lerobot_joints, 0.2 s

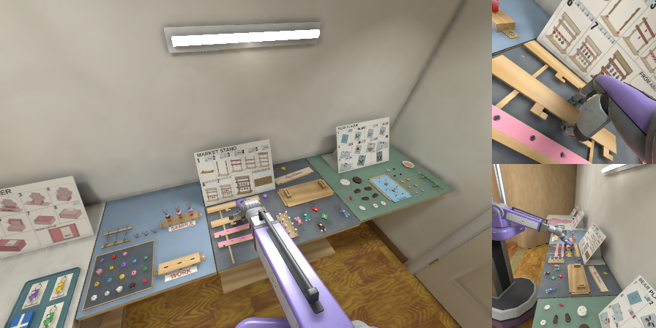R joints -19 71 41 1 -34 0, 614 212 15, 0 0 -100, 94 33 0, 32, tips 15 16 122, 24 63 123, 6 64 123, -8 31 77, -18 32 69. Torso joints 689. Base. Camera 39 173 876, 75 2 -66, 2 -100 0
{"j1.pos": -19.0, "j2.pos": 70.6, "j3.pos": 40.7, "j4.pos": 0.5, "j5.pos": -33.7, "j6.pos": -0.5, "grip.pos": 34, "thumb_x.pos": 15.0, "thumb_y.pos": 16.4, "thumb_z.pos": 122.4, "index_x.pos": 23.6, "index_y.pos": 63.1, "index_z.pos": 122.9, "middle_x.pos": 6.0, "middle_y.pos": 63.7, "middle_z.pos": 122.8, "ring_x.pos": -8.5, "ring_y.pos": 30.7, "ring_z.pos": 77.1, "little_x.pos": -17.9, "little_y.pos": 31.8, "little_z.pos": 69.1, "t1.pos": 688.8, "forward.pos": 0.0, "left.pos": 0.0, "turn_left.pos": 0.0}

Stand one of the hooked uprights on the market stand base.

{"j1.pos": -19.0, "j2.pos": 70.5, "j3.pos": 41.0, "j4.pos": 0.5, "j5.pos": -33.3, "j6.pos": -0.4, "grip.pos": 17, "thumb_x.pos": 17.0, "thumb_y.pos": 42.8, "thumb_z.pos": 115.4, "index_x.pos": 22.2, "index_y.pos": 52.0, "index_z.pos": 119.9, "middle_x.pos": 6.0, "middle_y.pos": 53.1, "middle_z.pos": 118.4, "ring_x.pos": -8.5, "ring_y.pos": 29.8, "ring_z.pos": 73.1, "little_x.pos": -15.9, "little_y.pos": 30.8, "little_z.pos": 65.1, "t1.pos": 688.7, "forward.pos": 0.0, "left.pos": 0.0, "turn_left.pos": 0.0}
